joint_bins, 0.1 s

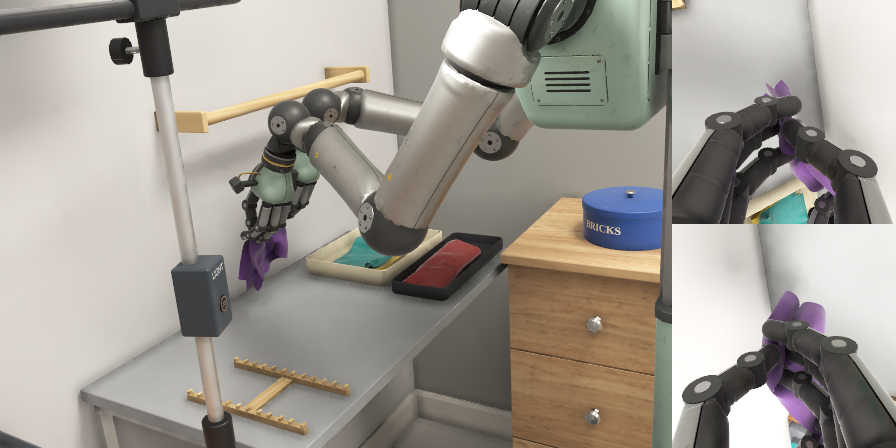R joints 35 -2 -15 76 -54 -77 -112, 691 -30 962, 43 18 -89, -90 0 -43, 1, tips 0 -12 143, 23 -7 143, 0 6 148, -23 -4 144. L joints 29 3 -36 89 38 -92 161, 653 93 962, 42 7 -90, 88 -28 39, 0, tips 0 8 144, 23 4 143, 0 -9 149, -23 7 143. Torso joints 847. Base. Camera -246 1092 1393, 55 -78 -31, -83 -55 -9

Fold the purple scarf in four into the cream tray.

128 128 128 128 128 128 128 0 128 128 128 128 128 128 128 128 128 128 128 128 128 128 128 128 128 128 128 0 128 128 128 128 128 128 128 128 128 128 128 128 128 128 128 125
